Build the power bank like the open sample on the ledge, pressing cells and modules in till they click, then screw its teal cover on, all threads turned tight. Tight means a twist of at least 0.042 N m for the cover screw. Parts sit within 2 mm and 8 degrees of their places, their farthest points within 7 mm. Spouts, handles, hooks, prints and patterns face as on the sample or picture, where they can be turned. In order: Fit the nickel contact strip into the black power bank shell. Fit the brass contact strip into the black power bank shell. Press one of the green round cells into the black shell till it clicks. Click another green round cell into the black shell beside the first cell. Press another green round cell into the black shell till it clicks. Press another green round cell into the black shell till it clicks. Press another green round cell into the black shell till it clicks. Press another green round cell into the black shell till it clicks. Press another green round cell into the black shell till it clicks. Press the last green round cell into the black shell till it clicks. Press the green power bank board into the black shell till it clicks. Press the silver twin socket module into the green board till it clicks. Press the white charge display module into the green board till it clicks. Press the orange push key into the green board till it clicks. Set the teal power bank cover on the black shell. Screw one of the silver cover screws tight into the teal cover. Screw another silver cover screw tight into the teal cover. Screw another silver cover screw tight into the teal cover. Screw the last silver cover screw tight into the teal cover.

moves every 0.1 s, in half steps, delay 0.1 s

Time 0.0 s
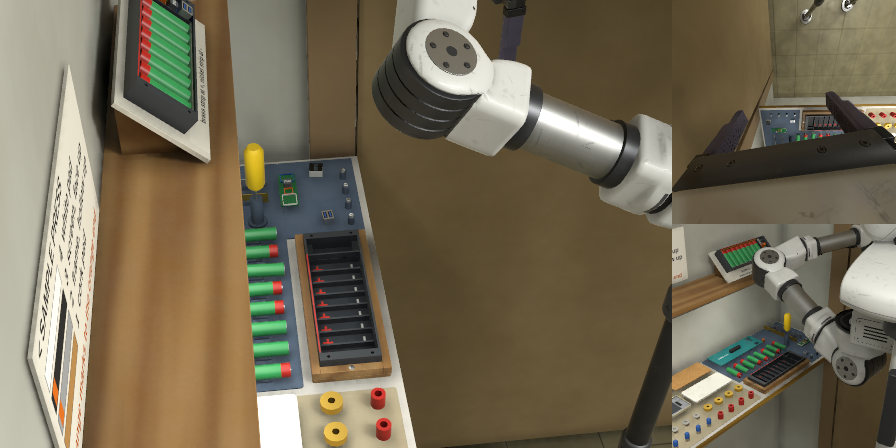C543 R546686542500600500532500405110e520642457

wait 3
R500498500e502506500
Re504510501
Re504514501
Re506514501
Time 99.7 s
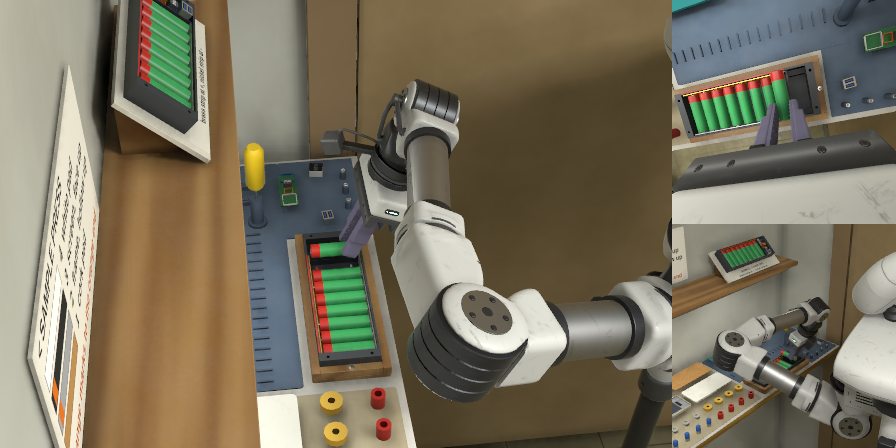C543 R502742503460592495488501599016e529688416

R500504500
R500508500
R500514500
R500516500
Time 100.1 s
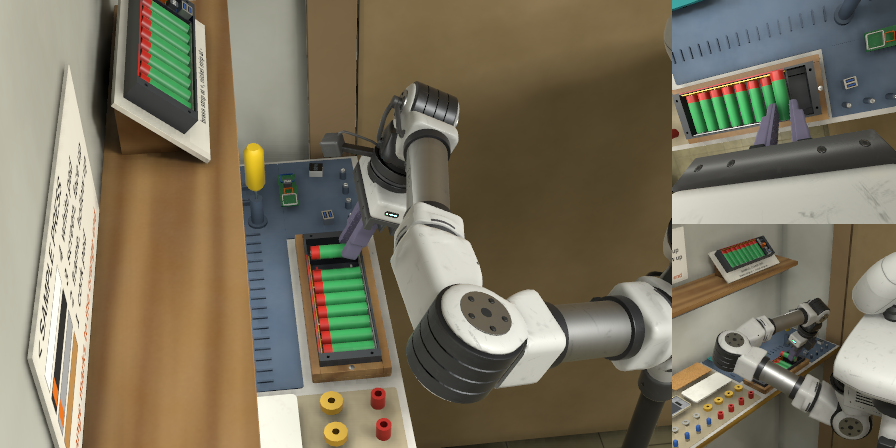C543 R502743503460592495488501599016e528688416

R500516500
R500512500500500500510
R500506500500500500508
hold
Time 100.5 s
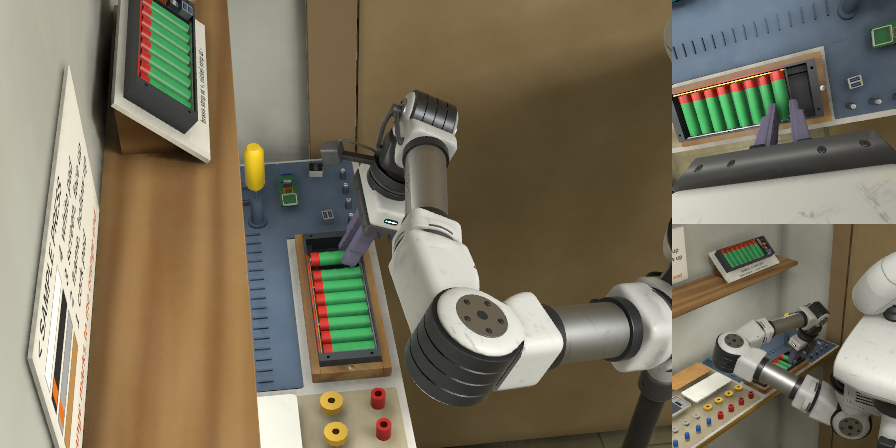C543 R501746503460592495488501599016e528689416

hold
hold
hold
R500500500500500498500
R500494500504500488500
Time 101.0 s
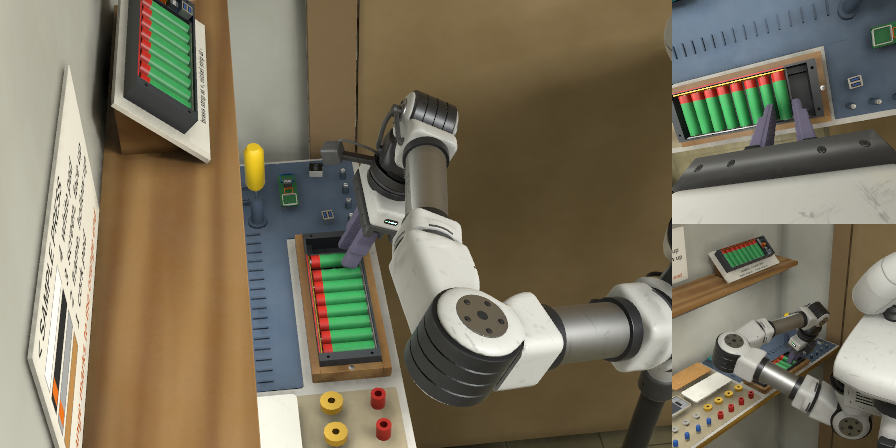C543 R502746503460592495488501599024e528689416

R500490500507502477500
R498488500510502469500
R498490500511502465500
R491494507511500463500
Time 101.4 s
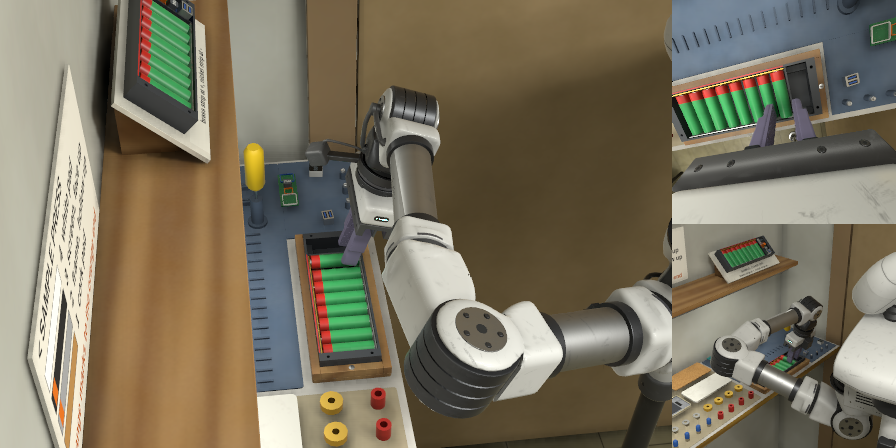C543 R501744503476597500489497599024e528694413

R486498512509500465500
R484502516507502475500
R486504514504502486500
R491506509501500494500
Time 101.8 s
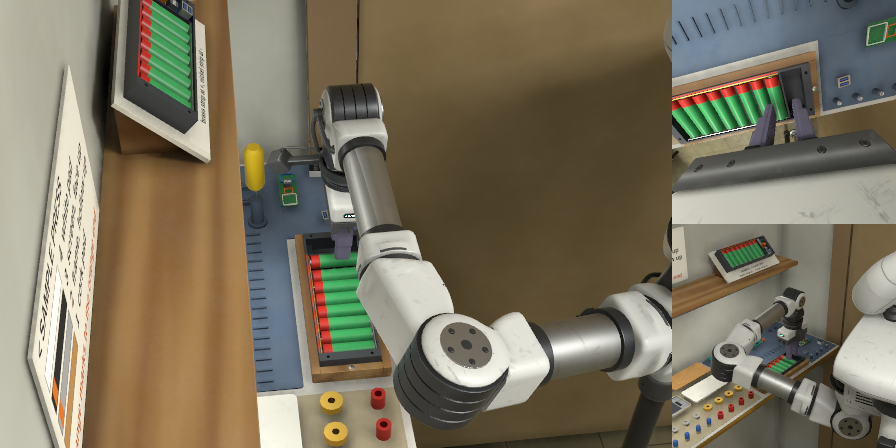C543 R499744505498600506489493599024e525699416

R496510503
R500514500
R500516498
R500518500
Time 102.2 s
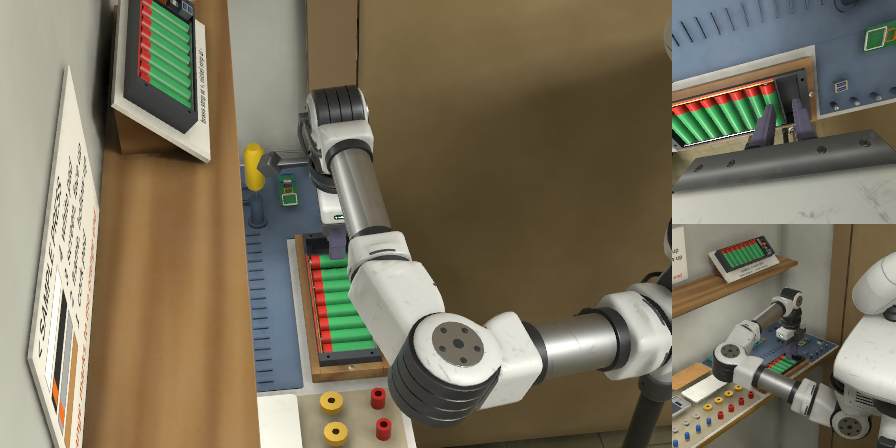C543 R498745506499600506488494599024e524700417

R500522500
R500522502
R500522500
hold
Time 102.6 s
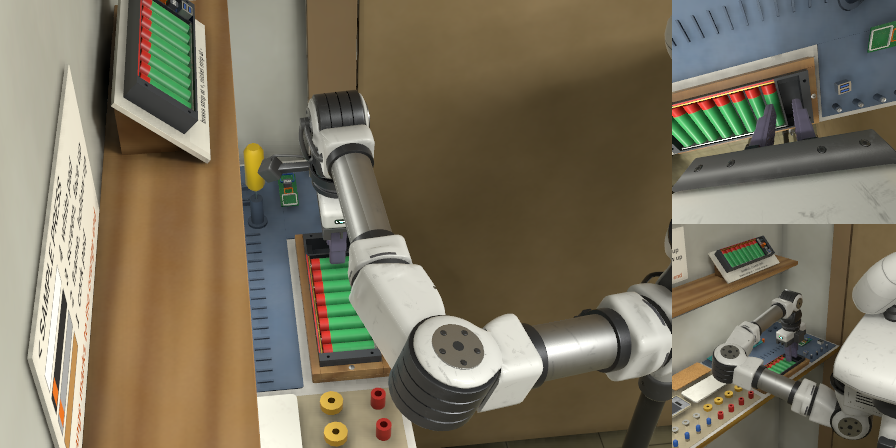C543 R498747506499600506488494599024e524700417

hold
R500514502
R500504502
R497494510
R491486519
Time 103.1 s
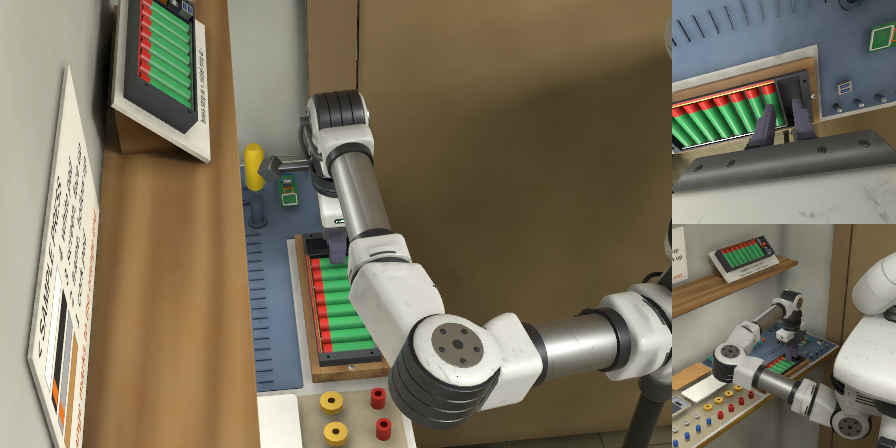C543 R498747506500600505488495599024e524700417

R485482536500500500500
R477486551498500500500e478492558
R469492571496500499500e471498581
R461494584496500501496
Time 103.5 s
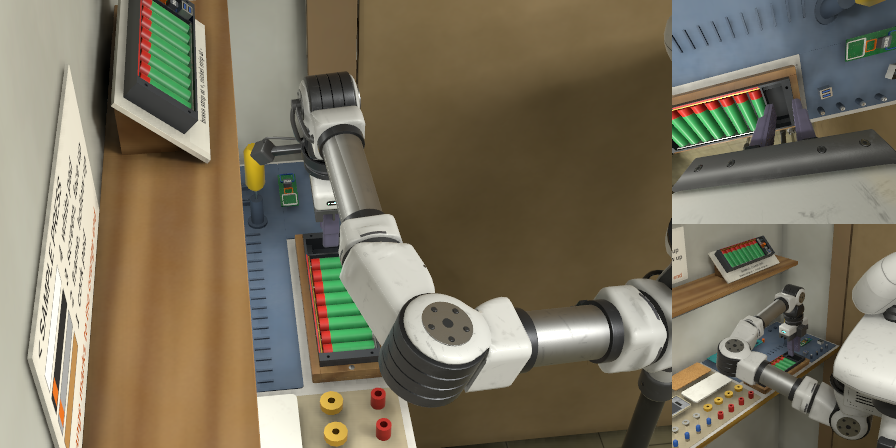C543 R494744514500600505488495599024e520698429

R458500591496500501500
R458506591496500499500
R458512587496500499500
R463510580496500501500
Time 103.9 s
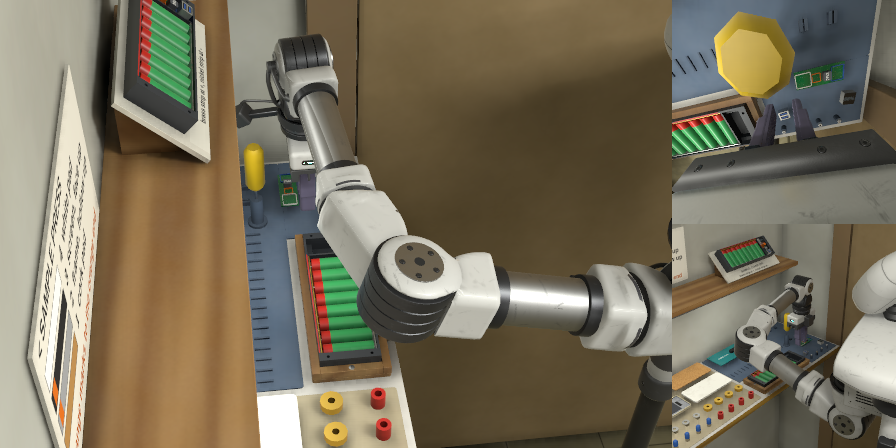C543 R485744533501600501489499599020e516698451

R472508561
R483506538
R490504517
hold
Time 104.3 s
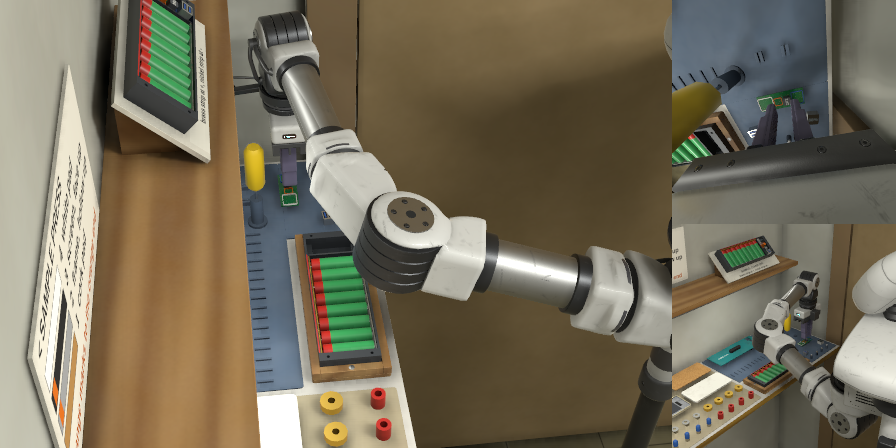C543 R480746544500600500489500599020e516699462

hold
hold
R500504500
R500506500
R500512500
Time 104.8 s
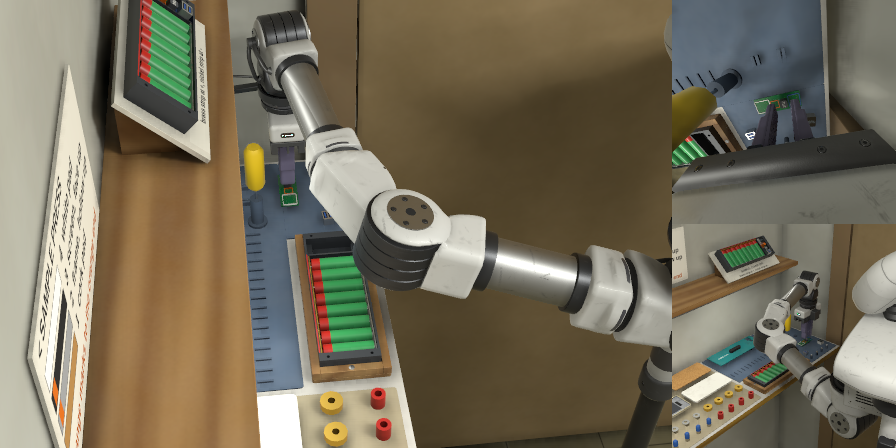C543 R480746544500600500489500599020e516699462

R500516500
R500516500
R498510500
R500504500
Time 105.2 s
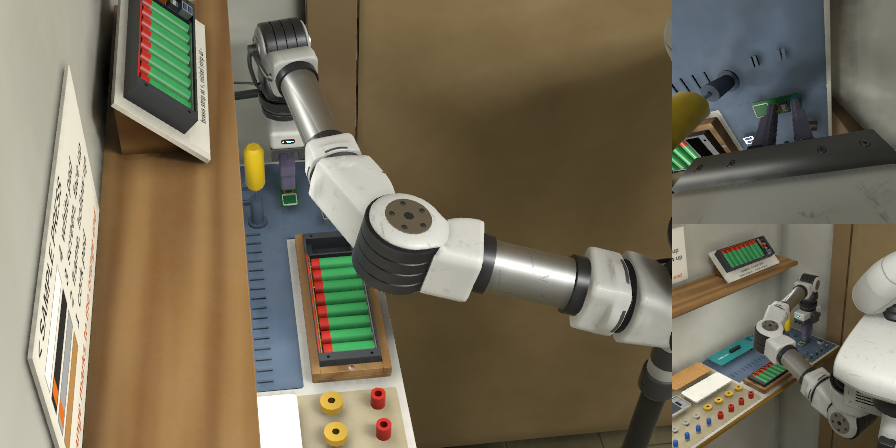C543 R480749544500600500489500599020e515700462

hold
R500500500500500500480
hold
hold
hold
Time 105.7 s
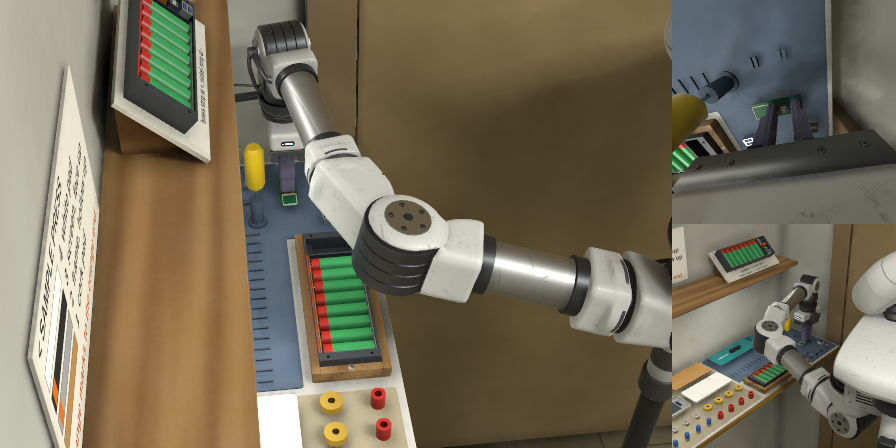C543 R480749544500600500489500599013e515700462

hold
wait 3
R500494500
R500486500
R504480499500504500500
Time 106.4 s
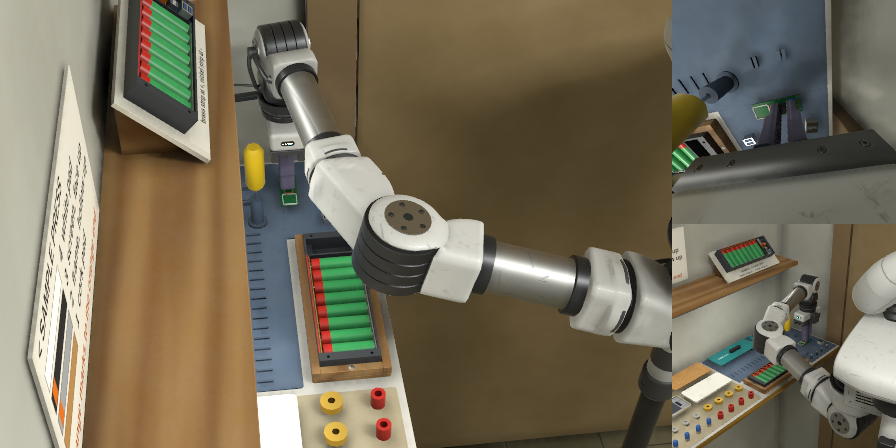C543 R480749544500600500489500599010e515700462

R509480493500508500500
R517484480500522500500
R524488467498540500500
R530490455498558500500
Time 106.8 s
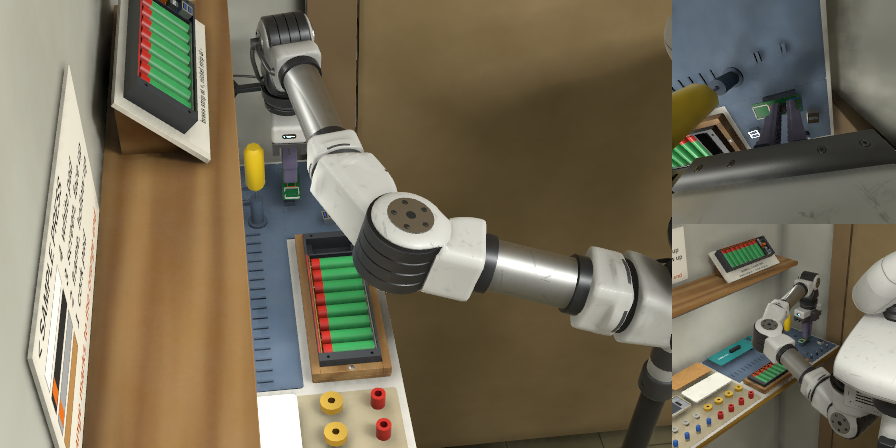C543 R482745541500600500500500600010e516698457

R529490447500570500500
R528490441500574500500
R526488441498576498500
R528492441498576498500e506512440
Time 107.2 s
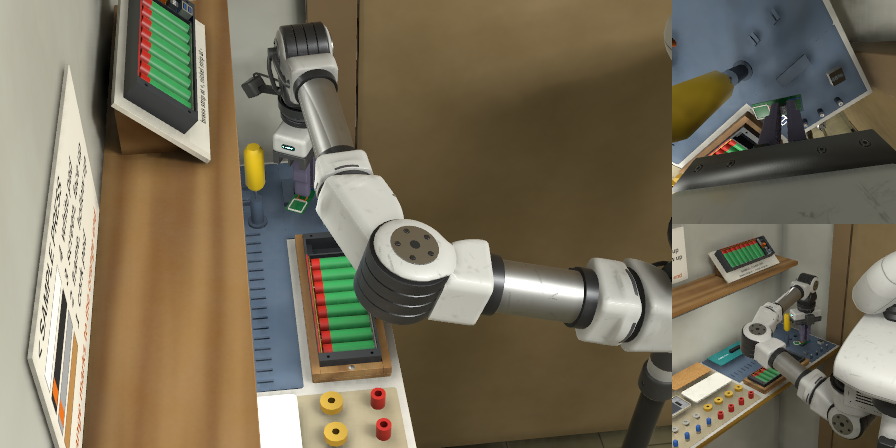C543 R489743530499600500548501588010e516698444

R528494443500576498500e508512441
R528498441500576500500e516488436
R528500443500574500500e518486438
R527504447498568500500
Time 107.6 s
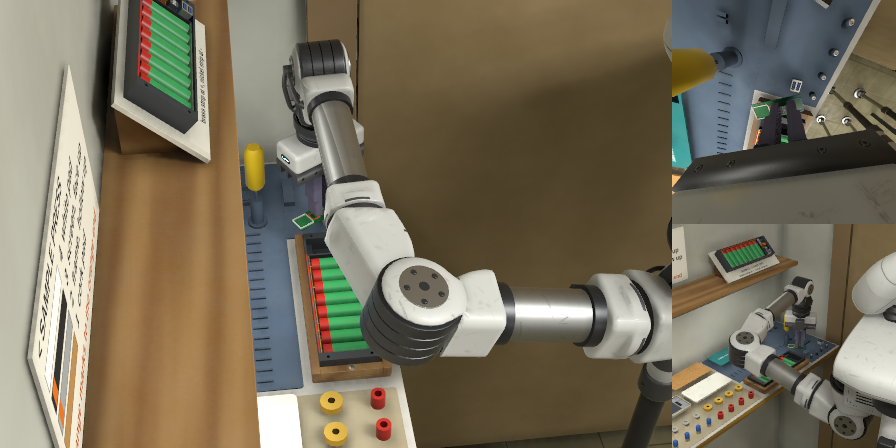C543 R494742518499600500587501550010e519697431

R522510454498560498500
R516508468500542498500
R511504479500526498500
hold
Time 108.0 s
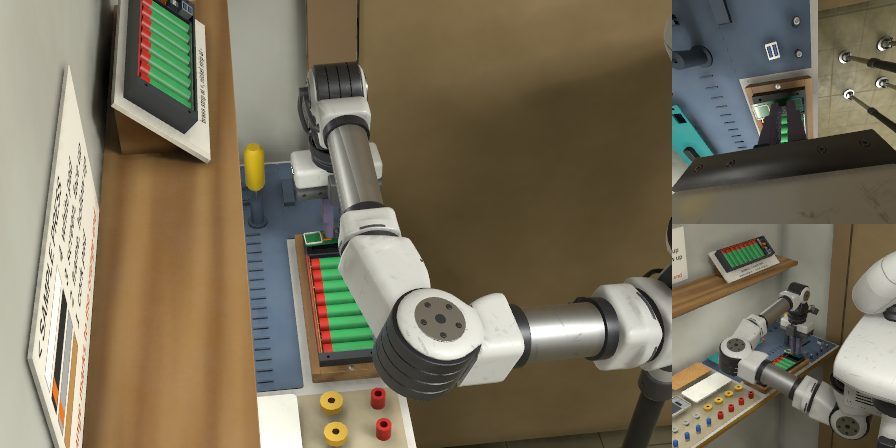C543 R499743510500600500599500515010e521700424

R500502498
hold
hold
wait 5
R500502500
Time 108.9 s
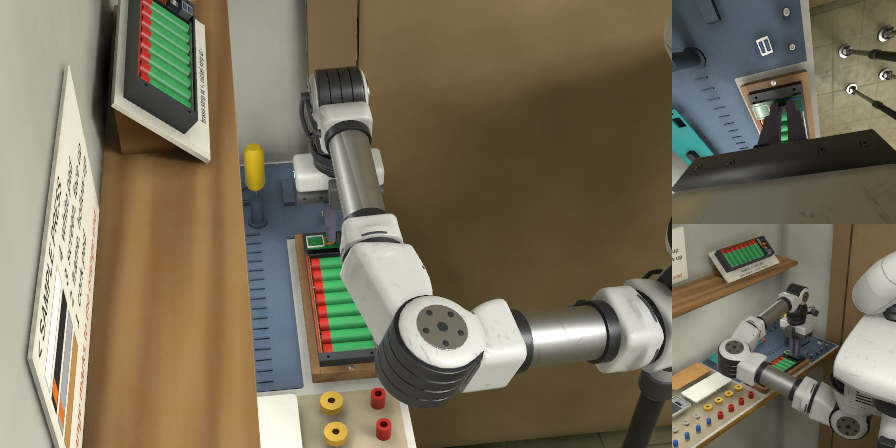C543 R499743509501600500599500512010e521700423

R500504500
R500508500
R500510498
R500512498
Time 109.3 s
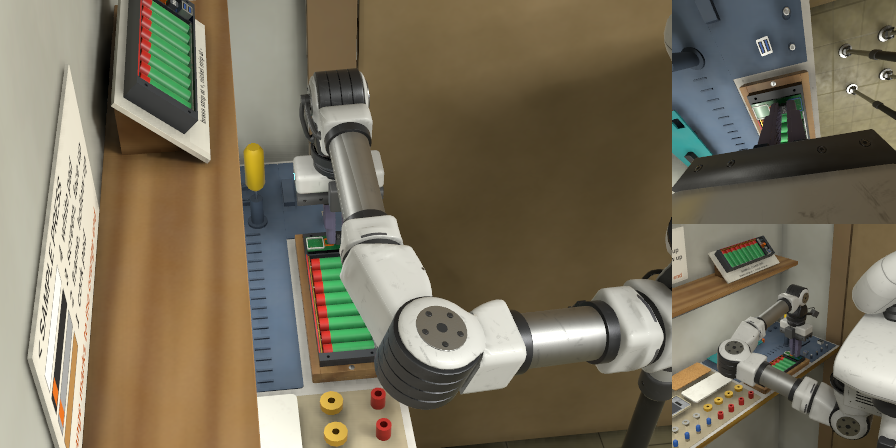C543 R499745509501600500599499512010e521701423

R500508500
R500504502
hold
hold
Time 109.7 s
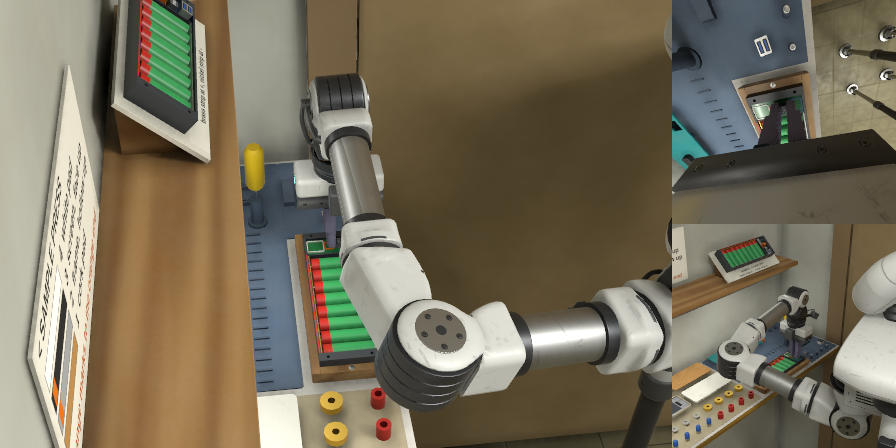C543 R499746509501600500599499512010e521701423

R500500500
hold
R500502500
R500504500
R500506500
R500506500500500502510
R500504500500500502507
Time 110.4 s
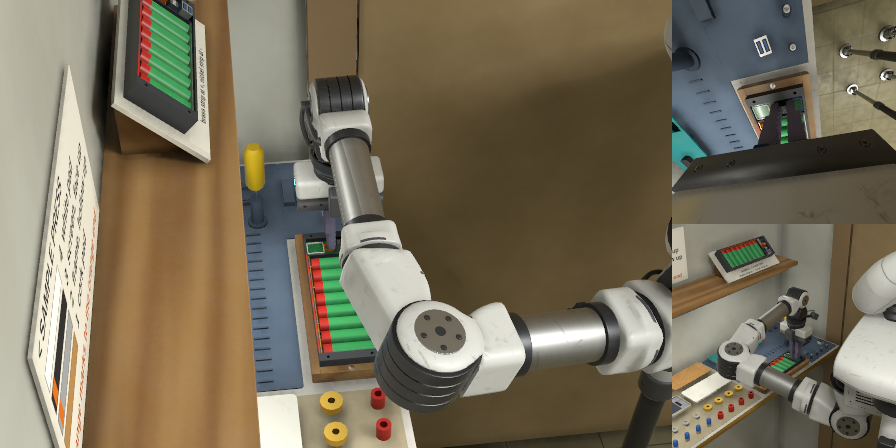C543 R499747509500600500599500512010e521702423

hold
hold
hold
R500494500
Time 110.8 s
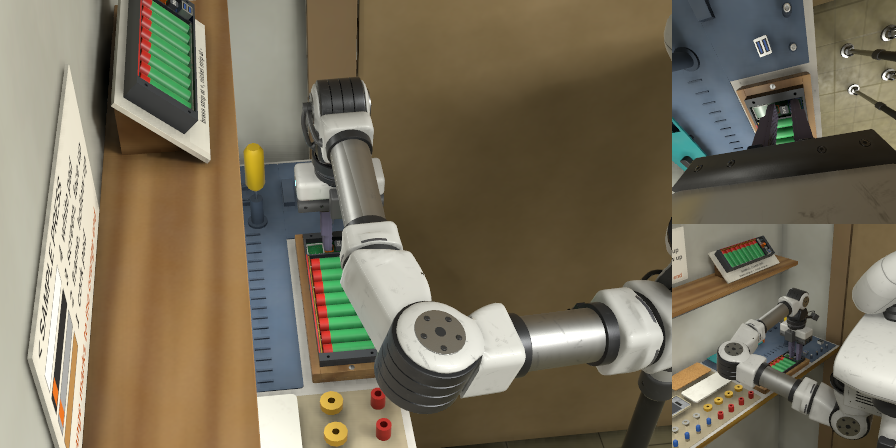C543 R499747509500600499599500512017e521702423

R500488500
R500488500
R500494498
R500498498
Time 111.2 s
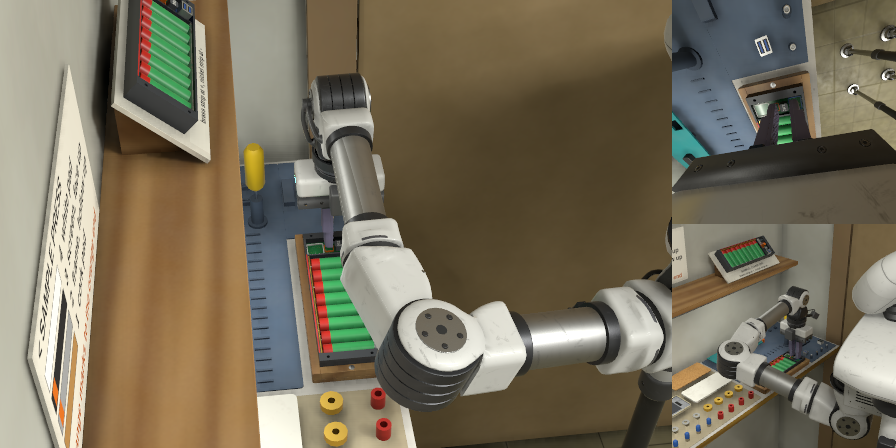C543 R499745509500600500599500512017e521701423

hold
R500500500500500500483
hold
hold
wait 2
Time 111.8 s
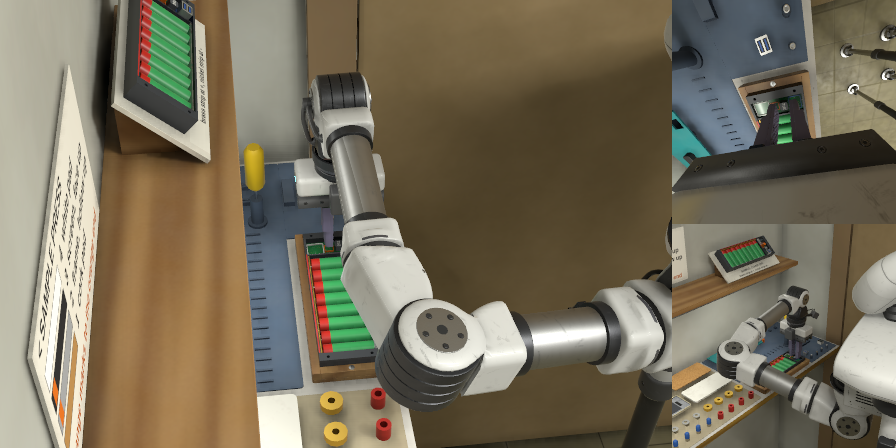C543 R499745509500600500599500512010e521701423

hold
hold
R500504500
R500508500
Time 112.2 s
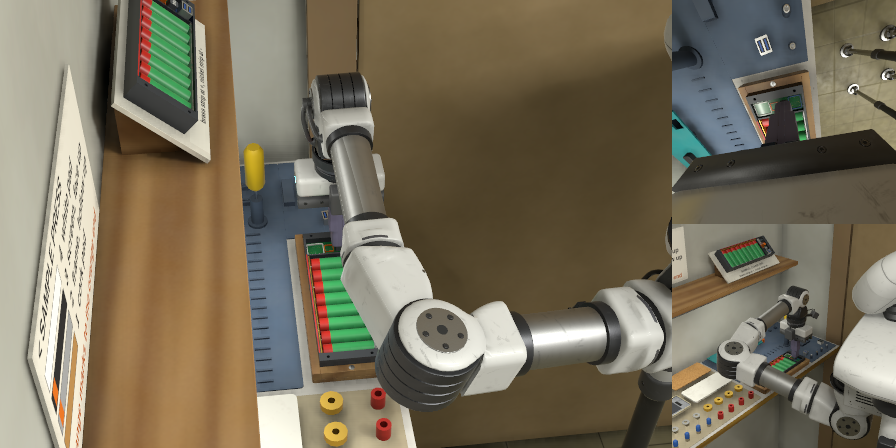C543 R499745509500600500599500512000e521701423

R500510500
R500510500
R500514500
R500518500
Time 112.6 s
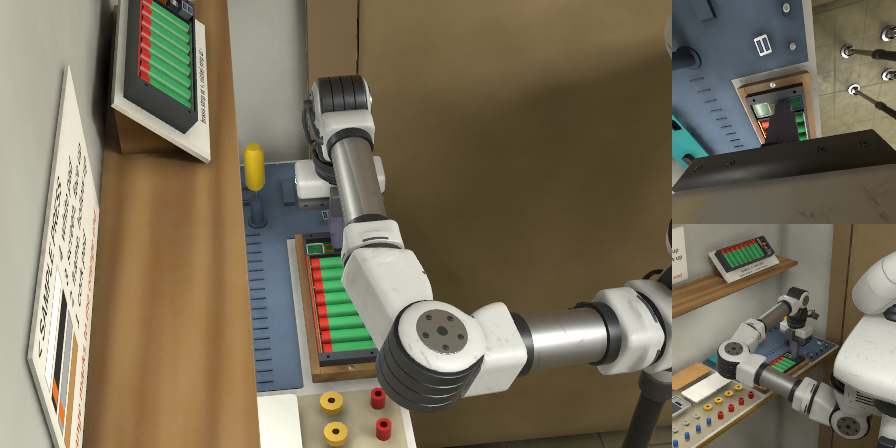C543 R499746509499600500599501512000e521701423

R500520500
R500524500
R500526500
R500528500
hold
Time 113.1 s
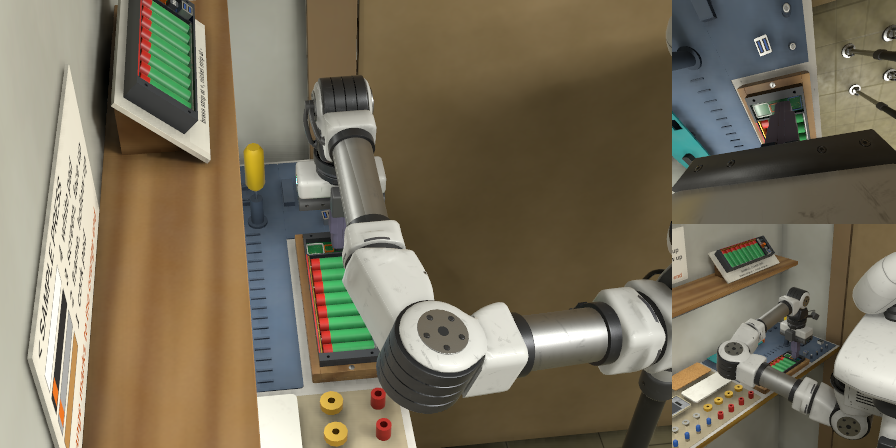C543 R499746509499600500599501512000e521702423

hold
R500518500
R500510500498500498525
R499496506
R496482514500498498500
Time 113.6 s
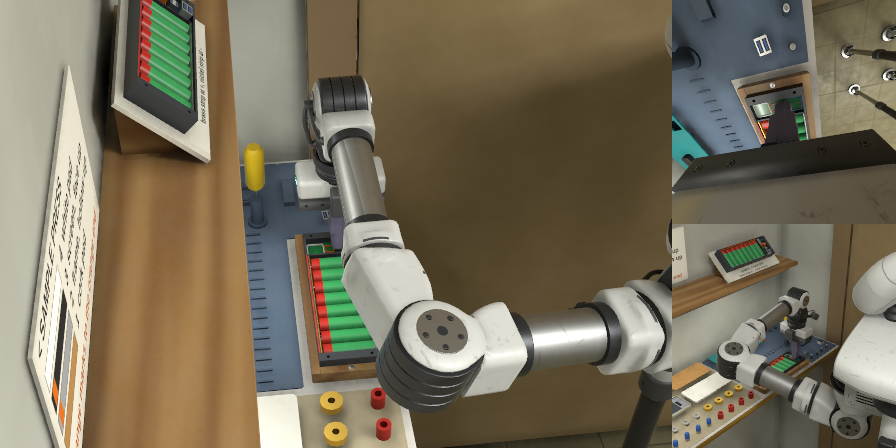C543 R499746509500600499599500512000e521701424

R491478535502496500500
R489486557500492500500
R487506569500490500500
R487518567500490500500
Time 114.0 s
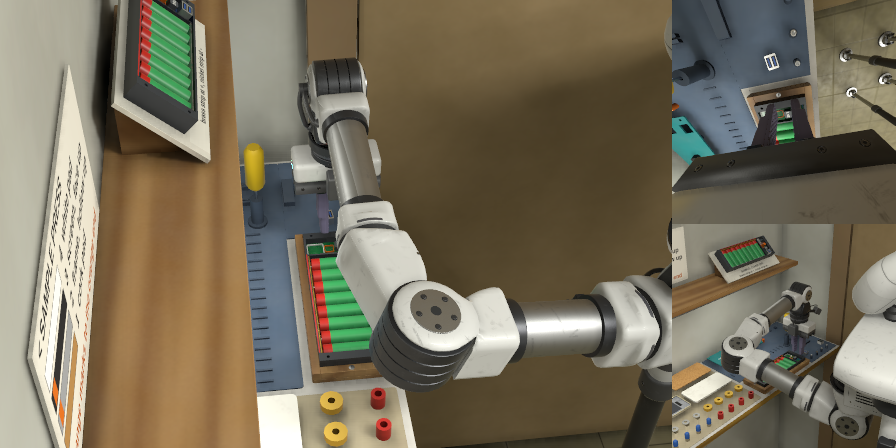C543 R497743518500600499599500516025e518699434

R489520551500492500500
R491516535500494500500
R496508518
hold
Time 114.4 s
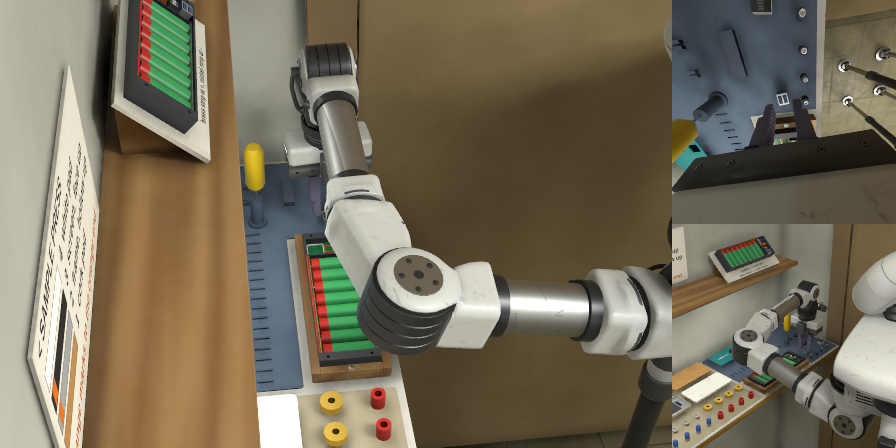C543 R495747527500600499598500521025e516700441

R500500500
hold
hold
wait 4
R500504500
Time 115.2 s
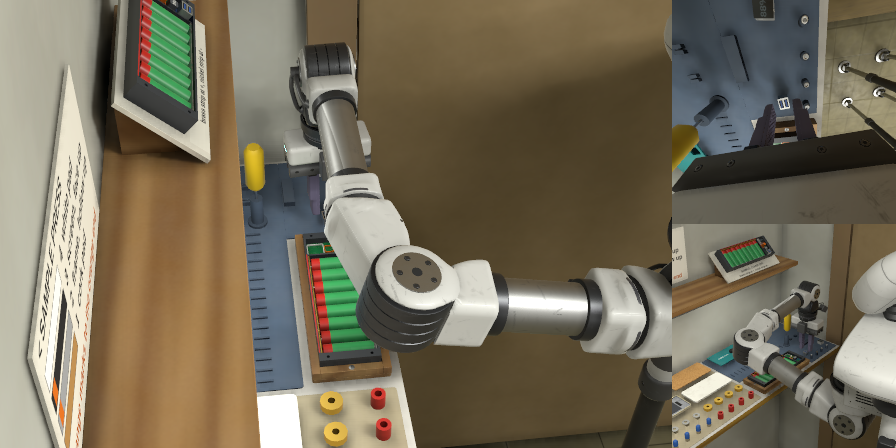C543 R495747528500600499598500521025e516700441

R500508500
R500514500
R500518500
R500516500
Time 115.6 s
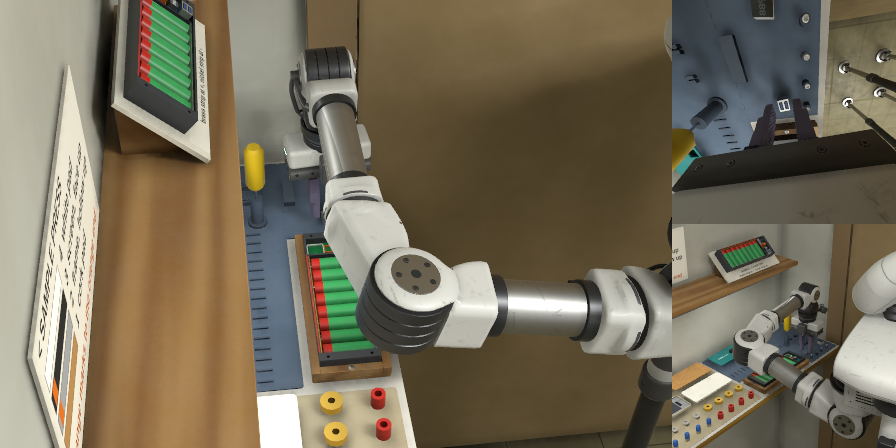C543 R495750528500600499598500521025e516701441

R500510500
hold
R500502500
R500500500500500500487
hold
R500500500
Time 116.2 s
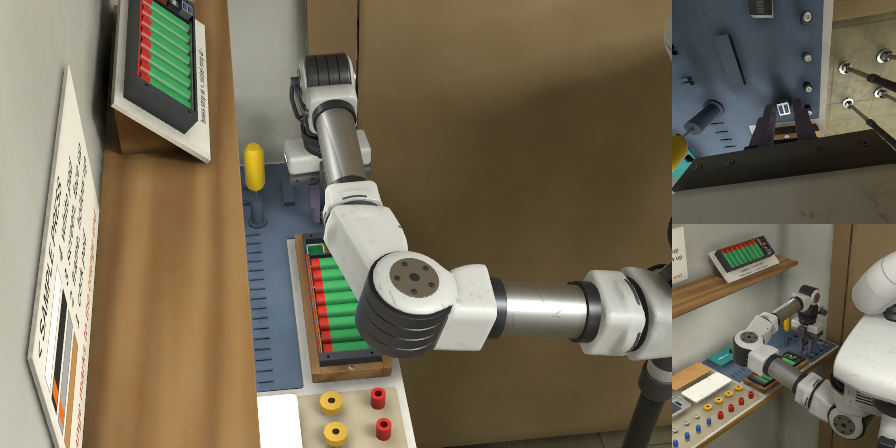C543 R495751528500600499598500521025e516702441

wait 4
R500500500500500500497
hold
hold
R500492500
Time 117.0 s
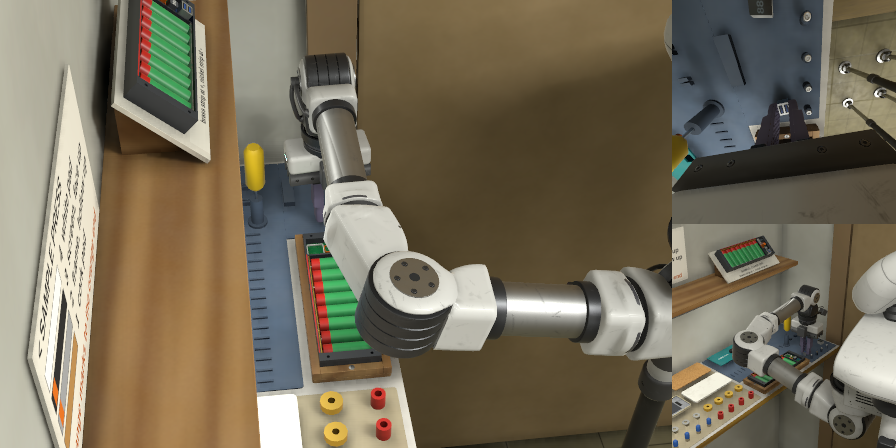C543 R495751528500600499598500521014e516702441

R500484498
R503476492
R506472483500504500500
R517466464500506500500e509492465
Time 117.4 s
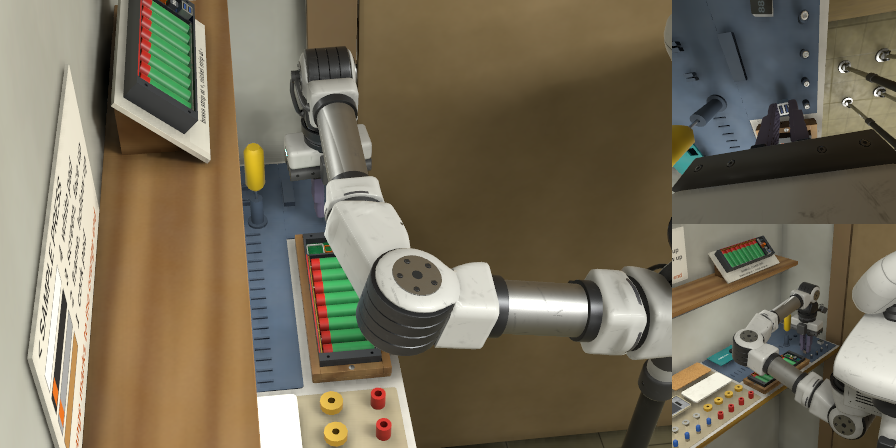C543 R496746526500600499598500520014e517700439

R525466447500508500500
R529480435500510500500
R527496435500510500500
R521506448500508500500
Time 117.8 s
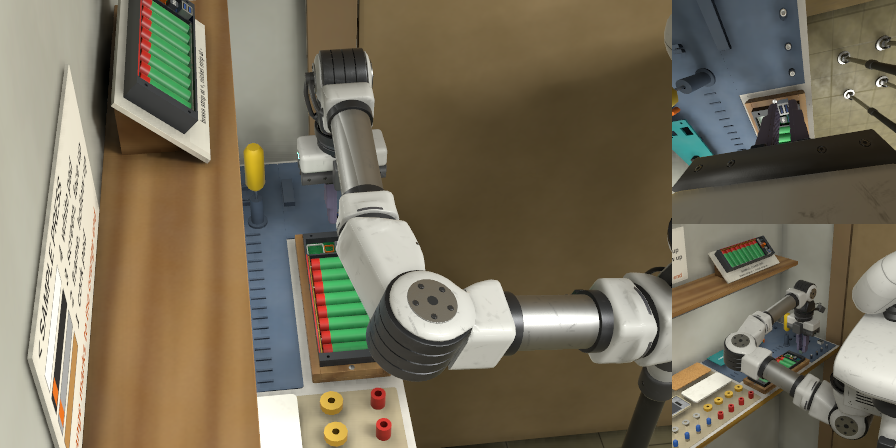C543 R501742514500600500599500514014e520699427

R512506467
R506502485498502500500
hold
hold
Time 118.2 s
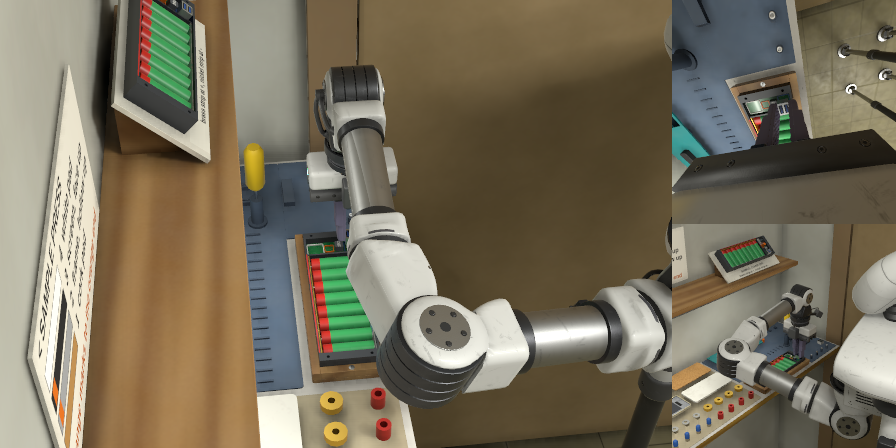C543 R503743509500600499599500512014e521699423

hold
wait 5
R500504500
R500506500
R500512500
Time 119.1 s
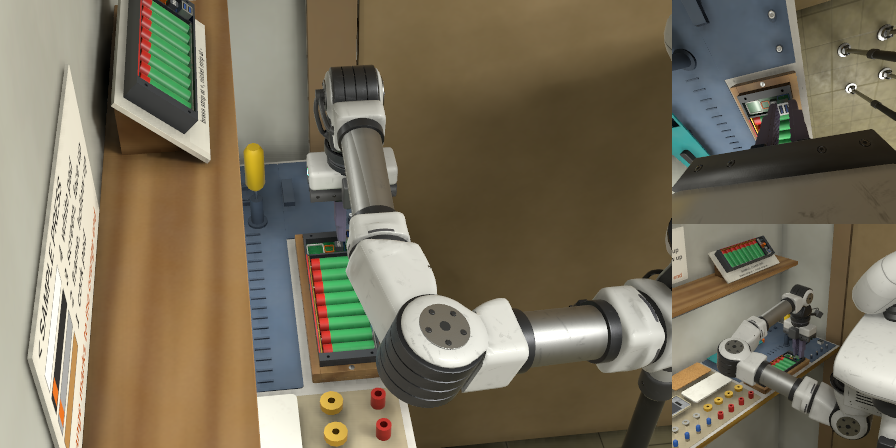C543 R503743509500600499599500512014e521700423

R500514500
R500512500
R500508500500500500507
hold
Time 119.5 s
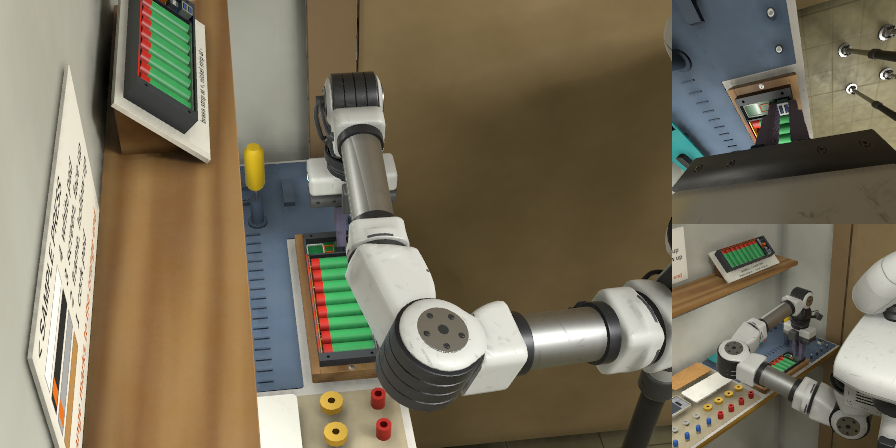C543 R503746509500600499599500512014e521701423

hold
hold
hold
R500496500
R500490500
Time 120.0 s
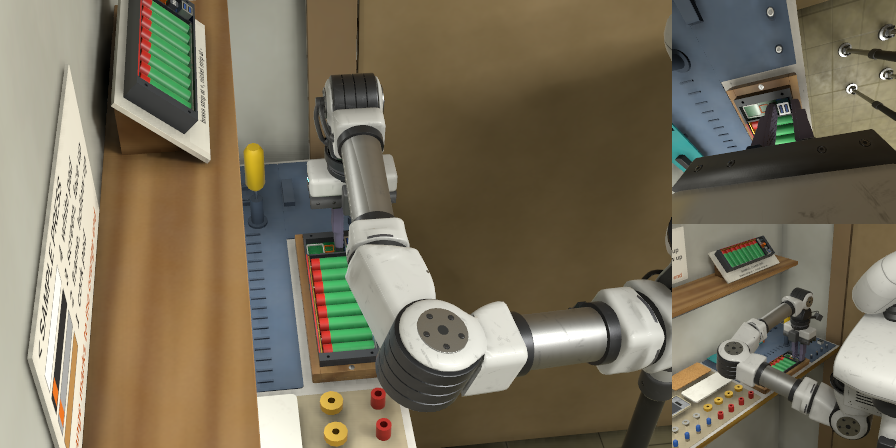C543 R503746509500600499599500512021e521701423

R500490500
R500494500
hold
hold
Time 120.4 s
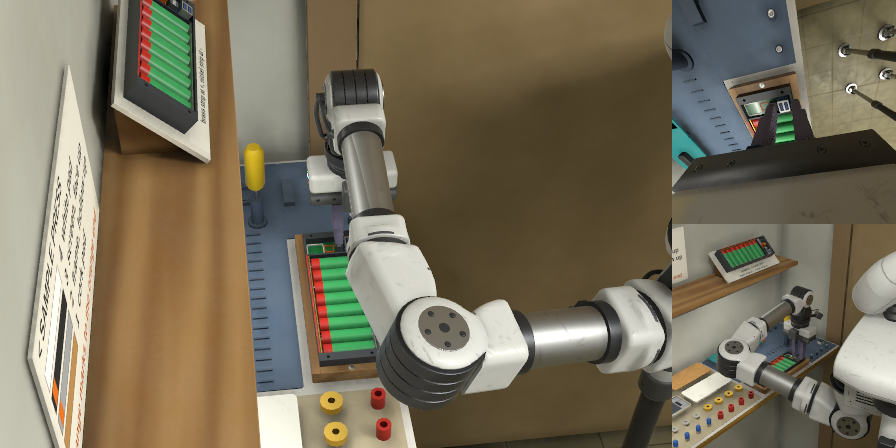C543 R503744509500600499599500512021e521700423

R500500500500500500479
hold
hold
hold
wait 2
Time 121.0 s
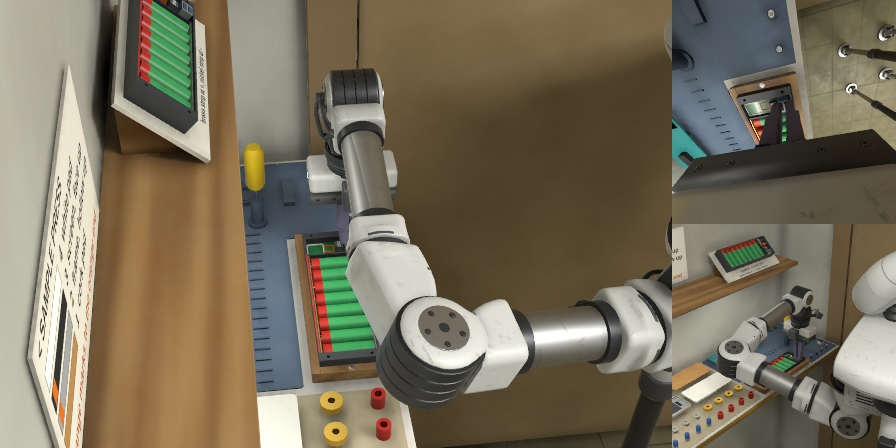C543 R503744509500600499599500512000e521700423

hold
R500504500
R500508500
R500512500
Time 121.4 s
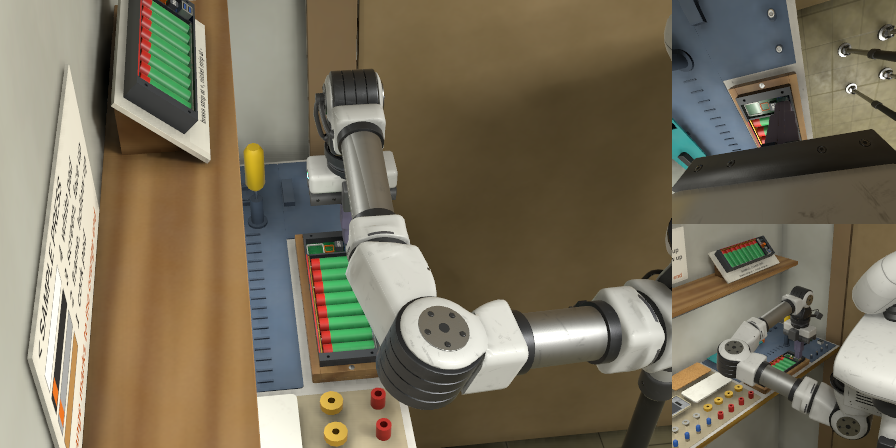C543 R503745509500600499599500512000e521700423

R500512500
R500514500
R500518500500500498500
R500520500
